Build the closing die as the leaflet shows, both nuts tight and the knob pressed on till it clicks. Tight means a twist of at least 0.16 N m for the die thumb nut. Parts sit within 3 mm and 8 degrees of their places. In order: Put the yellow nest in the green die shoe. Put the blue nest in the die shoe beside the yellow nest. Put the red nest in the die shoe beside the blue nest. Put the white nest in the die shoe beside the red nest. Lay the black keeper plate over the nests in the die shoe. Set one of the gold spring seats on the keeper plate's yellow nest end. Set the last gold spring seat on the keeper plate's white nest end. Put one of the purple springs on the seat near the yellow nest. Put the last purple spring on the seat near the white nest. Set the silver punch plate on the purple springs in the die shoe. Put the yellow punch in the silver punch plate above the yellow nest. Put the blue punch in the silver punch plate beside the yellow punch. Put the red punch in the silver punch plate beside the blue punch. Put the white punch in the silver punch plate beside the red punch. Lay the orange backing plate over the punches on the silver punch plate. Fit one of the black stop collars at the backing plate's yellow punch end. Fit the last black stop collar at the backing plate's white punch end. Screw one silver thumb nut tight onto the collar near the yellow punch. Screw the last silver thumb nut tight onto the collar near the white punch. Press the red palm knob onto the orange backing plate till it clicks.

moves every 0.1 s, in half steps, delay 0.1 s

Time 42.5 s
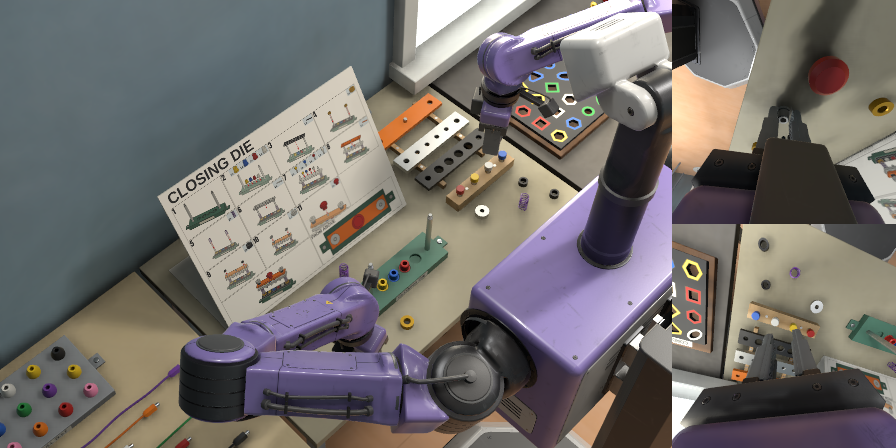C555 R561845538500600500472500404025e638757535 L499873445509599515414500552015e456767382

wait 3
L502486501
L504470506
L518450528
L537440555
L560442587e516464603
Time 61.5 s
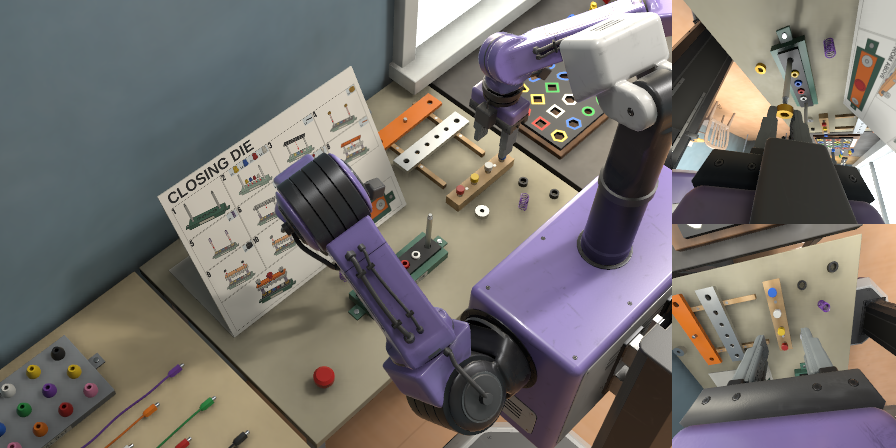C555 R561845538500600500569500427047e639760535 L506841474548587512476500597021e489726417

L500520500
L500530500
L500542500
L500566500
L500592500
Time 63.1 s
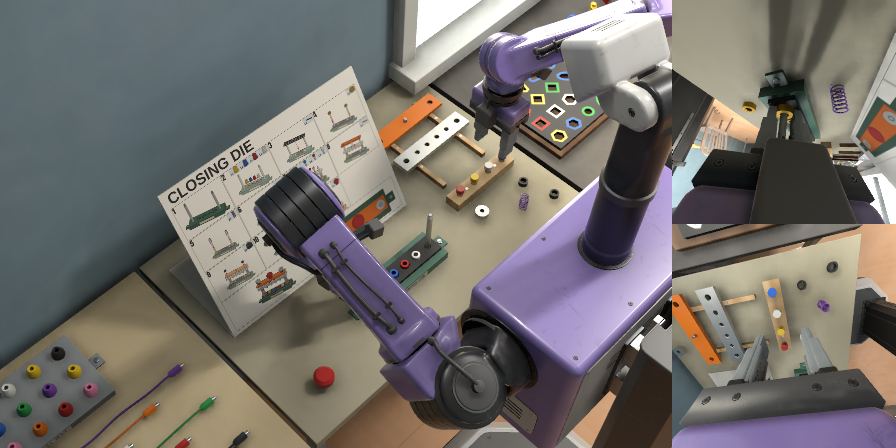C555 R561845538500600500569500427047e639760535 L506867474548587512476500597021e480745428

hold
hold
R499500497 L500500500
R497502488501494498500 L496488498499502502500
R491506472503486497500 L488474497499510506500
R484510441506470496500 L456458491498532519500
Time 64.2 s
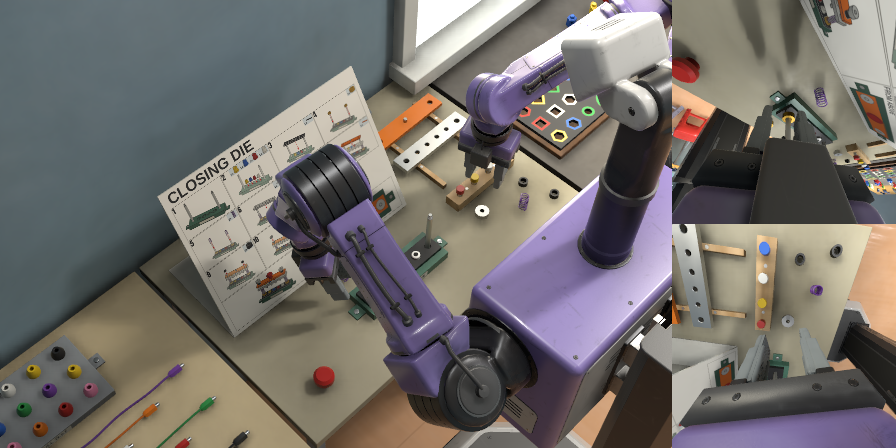C555 R554849516503600508593500464043e622756538 L487857470525597494528498596033e490734429

R441528341512396499500 L390454421515624531500
R433528344513392501500e332506474 L399454406516624522500
R424528351518388504500e326514459 L412454396518618519500
R412526357525386509500e325522441 L423456396518606514500
R396526365531386518500e331526426 L444466414516582509500
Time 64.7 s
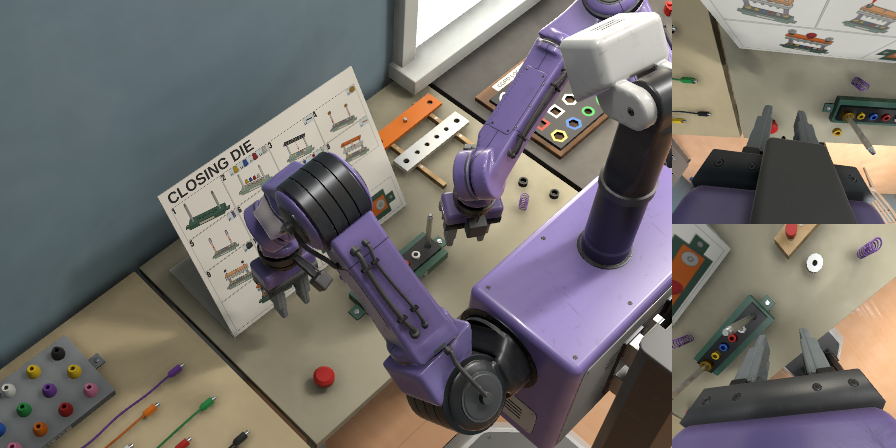C555 R542855488495598518595499532043e591756533 L468849453504600495588499548033e488725413

R387524370536392527500e342532413 L463474436513558506500
R385526380535404530500e363538409 L479486463507534503500
R394526392531420533500e388542416
R419530421523442528500
R448530449515462522500
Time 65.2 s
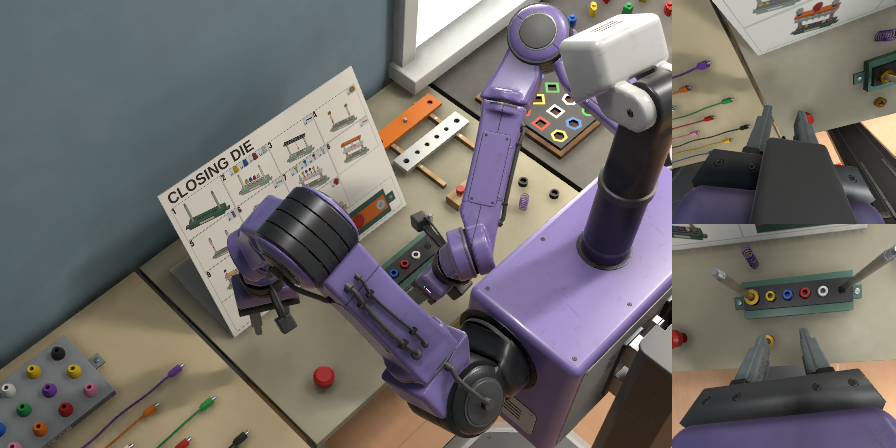C555 R522860466465590527559499580043e565763517 L463845445500600500597500524033e485722402

R472524475
hold
L500500500
hold
hold
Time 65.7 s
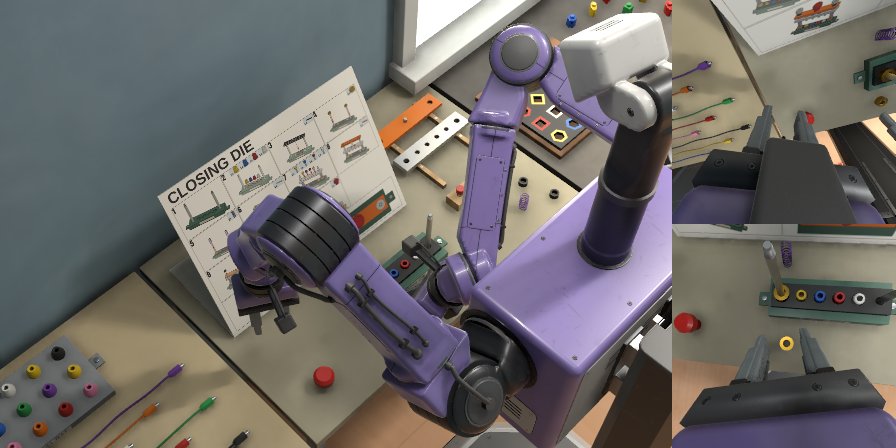C555 R518863463458587526552500585043e562766514 L463845445500600500597500524033e485722402

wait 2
R499514502
R498530504
R499548502
R499556502e490544493
R500548500e492540494
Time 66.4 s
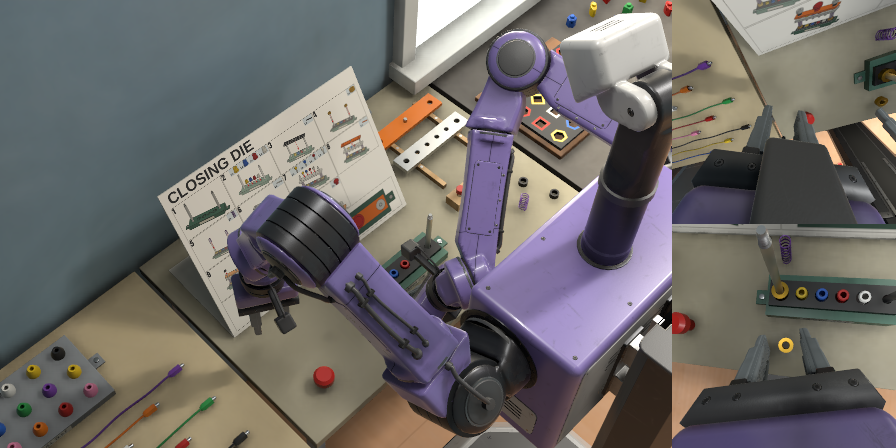C555 R518868463458587526552500585043e560770513 L463845445500600500597500524033e485722402

R500536500e493528495
Re498516499
hold
hold
R500500500500500500460
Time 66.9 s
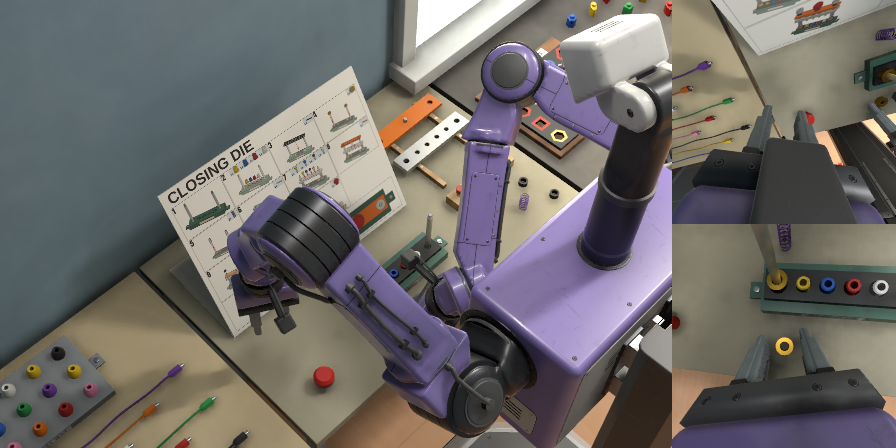C555 R518873463458587526552500585043e560774512 L463845445500600500597500524033e485722402

R500500500500500500460
R500500500500500500460
R500500500500500500490
R500500500500500500490
R500500500500500500490
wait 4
R501482503
R503460508500504500500
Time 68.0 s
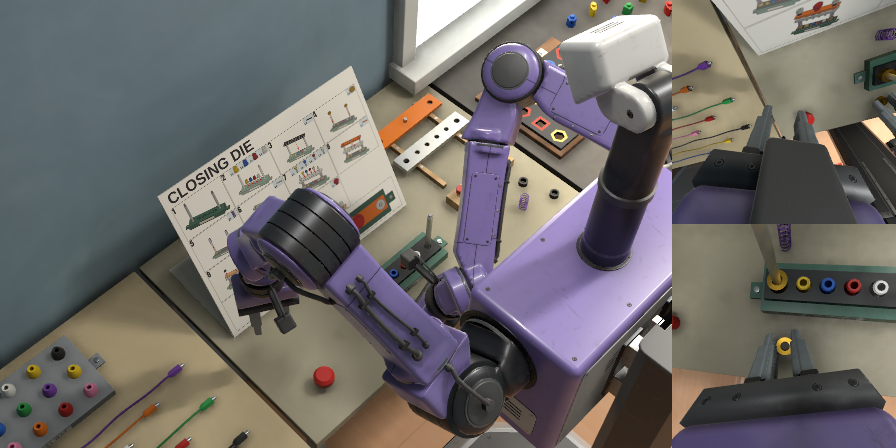C555 R518873463458587526552500585022e560773512 L463845445500600500597500524033e485722402

R511428531495532496500
R524402559492566492500e533422523
R536384592489598491500e556404537
R547378617489616491500e572394540
R550380631493630495500e575390528
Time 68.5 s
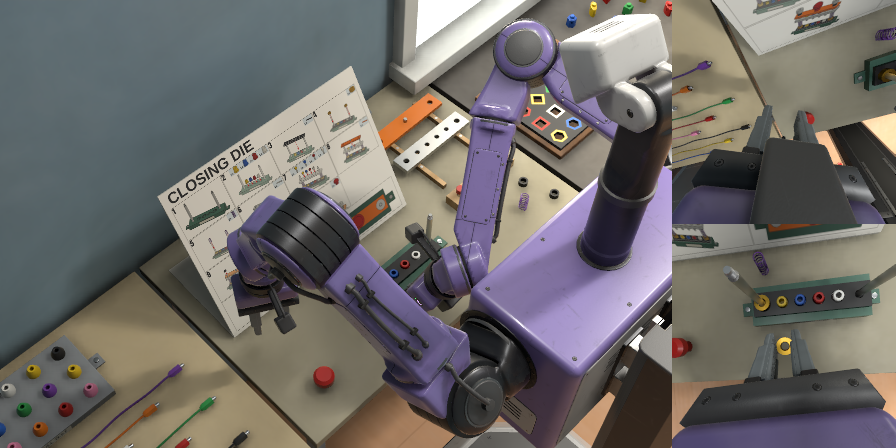C555 R521858472470589534576501565022e567759518 L463845445500600500597500524033e485722402

R551388634501636498500e566394509
R544406624509630500500e549408493
R535430609514612497500e531430485
R524464580514584497500
R513492554510556498500
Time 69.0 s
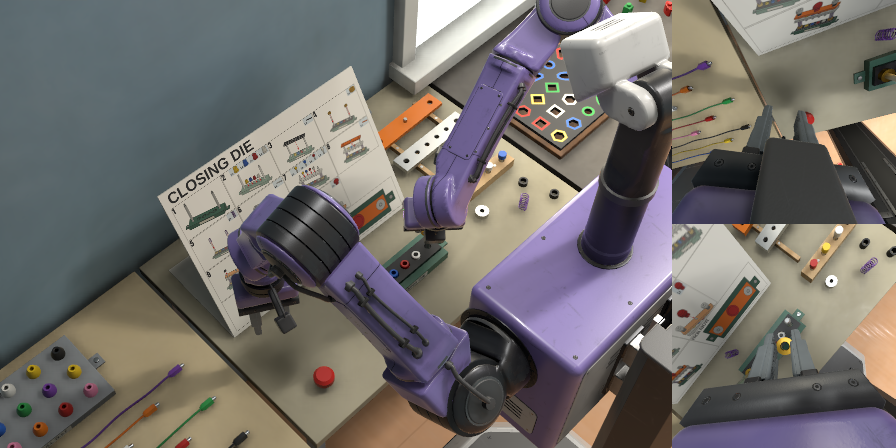C555 R530840496504588546600500490022e577743518 L463845445500600500597500524033e485722402

R507506529
R503508512
hold
hold
hold
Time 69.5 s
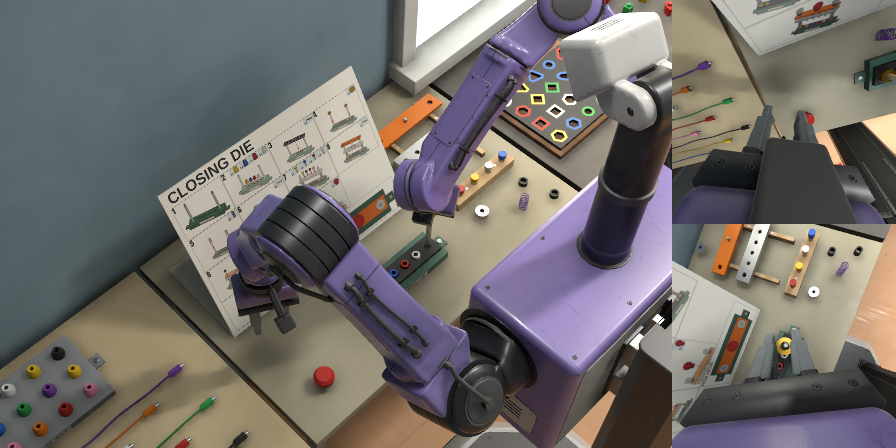C555 R531840501514587548596500472022e576743517 L463845445500600500597500524033e485721402

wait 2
R500504500
R499508502
R499514502
R500520500
R500530500
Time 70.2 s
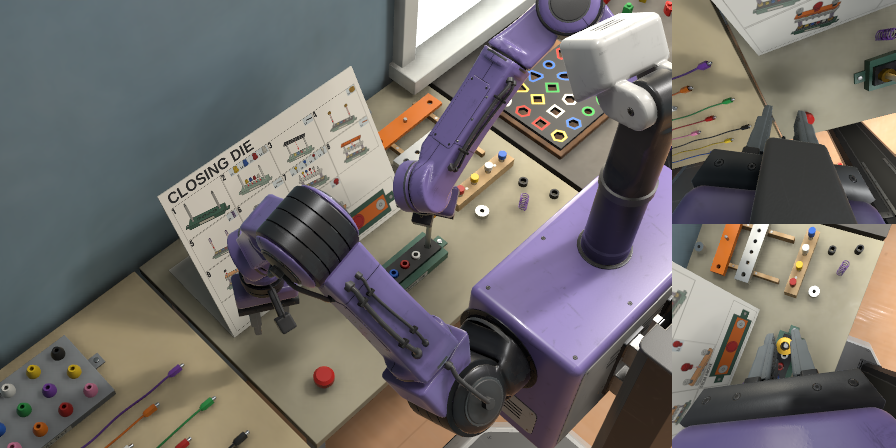C555 R531842501514587548596500472022e575744517 L463845445500600500597500524033e485721402

R500540500
R500566500e473544501
R500590500e466562503
R500608500e461576500
R500610500e461578498 L500500500
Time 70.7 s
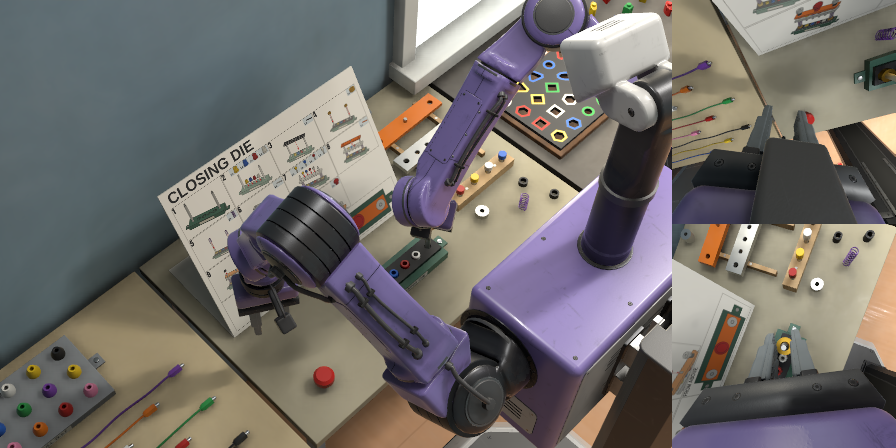C555 R531855501514587548596500472021e570752517 L463845445500600500597500524033e485722402

R500590500e472562499
R500564500e481544498
R500536500e491528500
R500516500500500500500
hold
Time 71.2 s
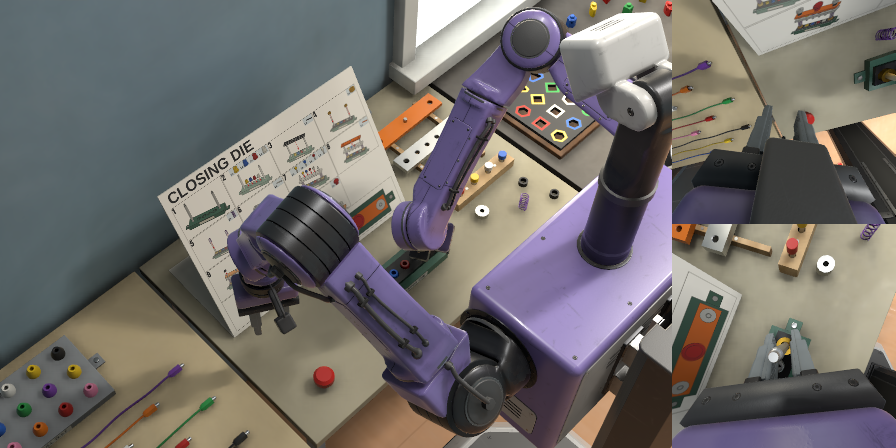C555 R531866501514587548596500472021e566760517 L463845445500600500597500524033e485721402

hold
hold
L504502502500502500500
L518508504498508495500e488510497
L542520508492520488500e469524495
L571530513487534479500e444546489
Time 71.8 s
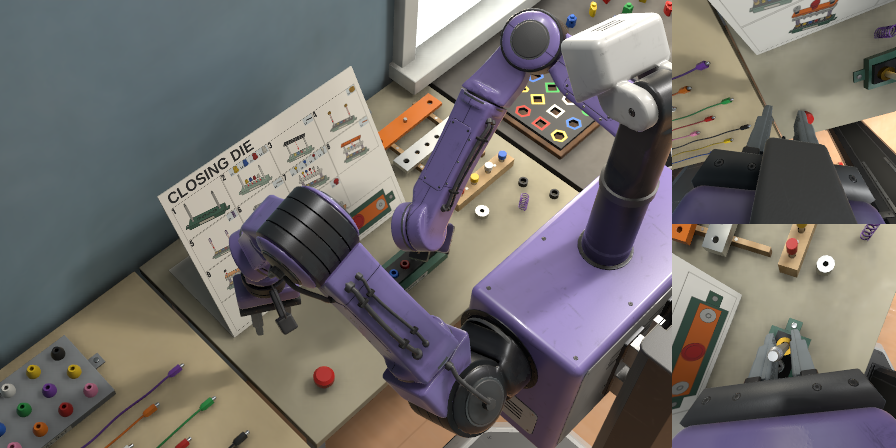C555 R531866501514586548596500472021e566761517 L466846445502600499598498520033e484722402

L590536520484548476500e425570482
L592532525486558477500e411590474
L573522532490560483500e407608464
L539508537496556494500e410616452
L498496540504546506500e421618441
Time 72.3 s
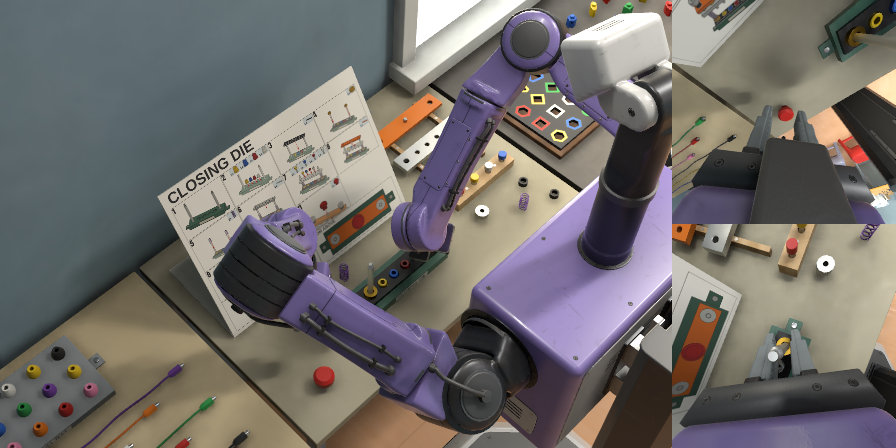C555 R531866501514586548596500472021e566761517 L481852450513598487598485487033e468738397

L463488539508534517500e436610437
L440484533510520522500e452596440
L435484524510510522500e468574449
L448486514507504518500e480552465
L468492508e490526478
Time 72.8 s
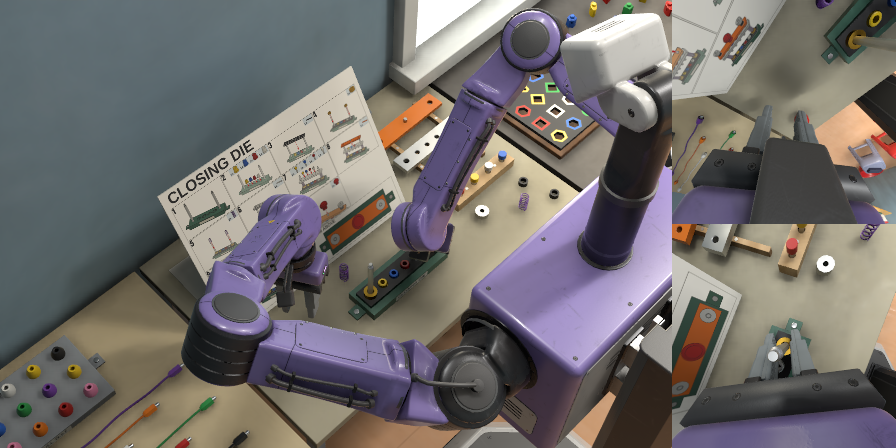C555 R531866501514587548596500472021e566761517 L473849455500600491596497471033e459756387

hold
hold
L497500501
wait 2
R500506500500500500512
hold
